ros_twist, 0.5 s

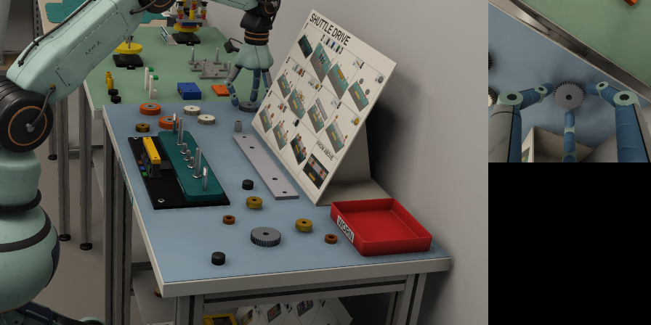R 533 286 23, -1 0 -100, 100 -1 -1, 57, tips 0 -37 146, 32 18 147, -31 18 146. Base. Camera -41 -1401 639, 29 87 -40, 95 -29 8

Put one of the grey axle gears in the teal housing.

twist: {linear: {x: 0.000, y: 0.000, z: -0.013}, angular: {x: 0.00, y: 0.00, z: 0.00}}
gripper: {position: 0.050}
thumb: {thumb_x: 0.000, thumb_y: 0.010, thumb_z: 0.000}
index: {index_x: -0.010, index_y: -0.005, index_z: 0.000}
middle: {middle_x: 0.008, middle_y: -0.004, middle_z: 0.000}
cmd_vel: {linear: {x: 0.000, y: 0.000}, angular: {z: 0.000}}
